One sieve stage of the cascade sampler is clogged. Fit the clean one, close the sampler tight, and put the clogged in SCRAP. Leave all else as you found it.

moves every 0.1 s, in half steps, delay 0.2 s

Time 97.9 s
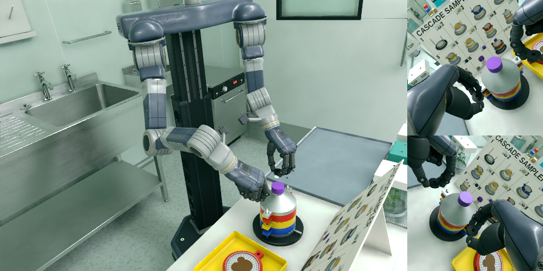C528 R522648427503599516597501475019t515529624i524564625m506562624r490541559l479541553e449621477 L545648454488599490434499575018t514472624i524438625m506439625r490457557l478458551e541633548

R506500499t502518494l500501498 Lt501494499m500502500
R499500502498500499500t501513497i499492498m500493498r500501498 Lt501493498i499503499m500503499r499500500l501500500
Rt501507499i499495499m500496500r500501498 Lt501493499r500499498l500499499
Rt501506499m500497500l500500499 Lt500494499
Rt501504499i499497499m500498499 Ll500500499
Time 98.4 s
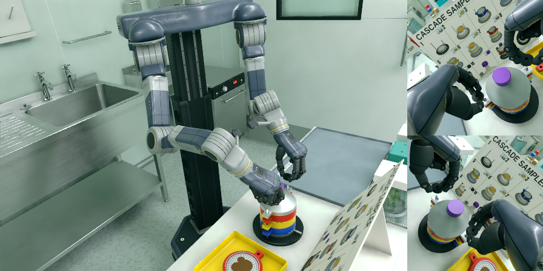C528 R527648424504599515597500476017t515530624i524563625m506561625r490543557l478542552e451619475 L548648450489599490433500574018t515471624i524437625m506439625r490458559l479459554e541632546

Rt500503499m500499499r500499502l501499501
R499500502r500499503l501499503 L499500502t500495499i500503500m500502499
Ri500498500r500499503 Lt500496499r500501501l500500501
Rt500503500r500499502l500500502
Ri500499500m501500500r500499502l500499502 Li499502499r500501502
